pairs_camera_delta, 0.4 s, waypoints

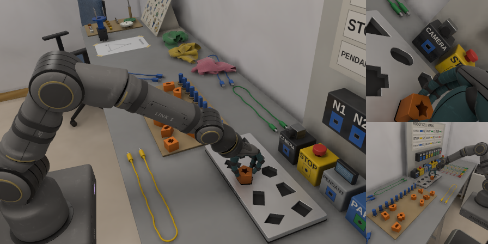R 164 129 821, 8 82 57, 94 -26 24, 31, tips 13 17 104, 20 61 106, 5 62 105. Base. Camera 635, -7 -82 -56

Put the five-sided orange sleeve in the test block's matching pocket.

position x=+1 y=+9 z=+6 grip=-15 thumb thumb_x=+2 thumb_y=+21 thumb_z=-5 index index_x=-1 index_y=-12 index_z=-2 middle middle_x=+0 middle_y=-11 middle_z=-3
